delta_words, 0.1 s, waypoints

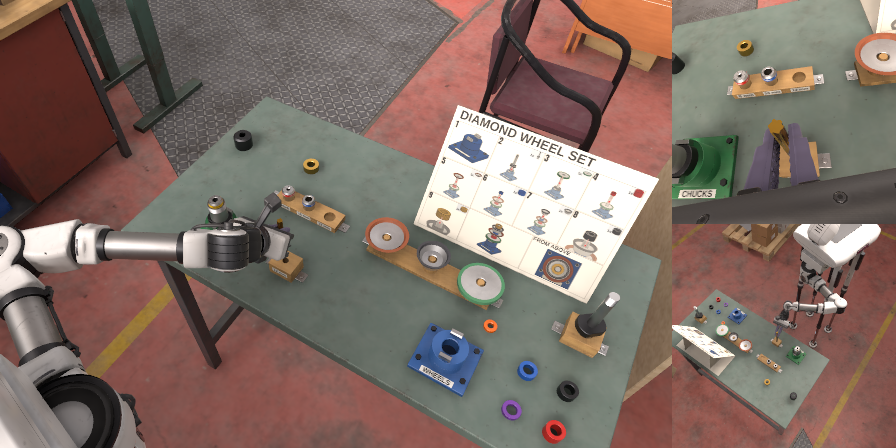R -115 861 647, 29 67 68, 92 1 -40, 11. Base. Camera 1007, 0 79 61, 100 0 0

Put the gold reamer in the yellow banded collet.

R left 10 up 28 away 7 cw 1 close 11 B500500500
